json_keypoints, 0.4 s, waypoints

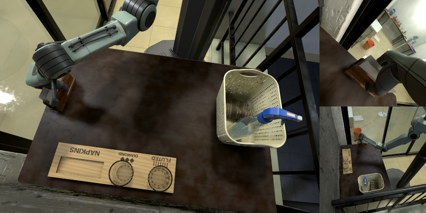R 707 98 783, -16 -14 -98, 75 -66 -3, 36, tips 21 27 149, 27 82 150, 5 81 150, -16 79 146. Base. Camera 586 552 1401, -25 -27 -93, -83 56 6
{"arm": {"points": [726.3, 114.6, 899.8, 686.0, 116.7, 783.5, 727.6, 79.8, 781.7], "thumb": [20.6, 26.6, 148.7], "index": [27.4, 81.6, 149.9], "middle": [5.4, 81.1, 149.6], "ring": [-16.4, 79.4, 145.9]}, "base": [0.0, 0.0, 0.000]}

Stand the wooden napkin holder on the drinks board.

{"arm": {"points": [739.8, 220.9, 944.7, 709.4, 202.4, 828.3, 748.9, 191.5, 827.0], "thumb": [20.9, 47.0, 144.3], "index": [27.2, 69.2, 146.9], "middle": [5.6, 76.1, 147.6], "ring": [-16.1, 76.2, 144.9]}}
